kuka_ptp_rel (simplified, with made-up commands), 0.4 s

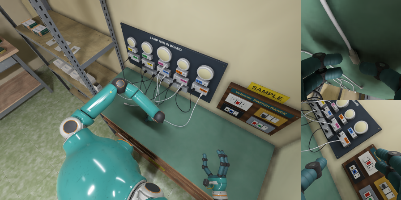R joints 50 130 -87 131 68 66 44, 381 -367 259, 80 60 7, 27 -46 85, 79, tips 0 -48 146, 12 47 147, -12 48 147. L joints 112 27 -106 95 80 -93 92, 473 110 16, 22 57 -79, -97 7 -21, 23, tips 0 21 129, 12 -20 131, -12 -19 131. Torso joints 435. Base. Camera 93 -286 1024, 40 39 -83, 61 -79 -7

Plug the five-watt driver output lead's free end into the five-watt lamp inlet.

R: GRIP(79.5)
L: PTP_REL {A1 -0.41, A2 -0.21, A3 -0.17, A4 -0.33, A5 -0.34, A6 0.22, A7 0.03}
L: GRIP(23.4)
L: SET_thumb({thumb_x 0.0, thumb_y 0.7, thumb_z 1.3})
L: SET_middle({middle_x 0.0, middle_y 0.2, middle_z -1.3})
